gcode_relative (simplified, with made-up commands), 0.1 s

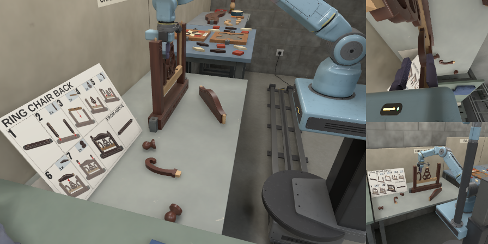R 703 123 270, 1 5 -100, -100 0 -1, 34. Base. Camera 386 1045 573, 22 -82 -53, -96 -27 1

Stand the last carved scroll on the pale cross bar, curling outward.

G91 G1 X-5.9 Y2.7 Z21.4 A0.2 B-0.7 C1.3 S34.0
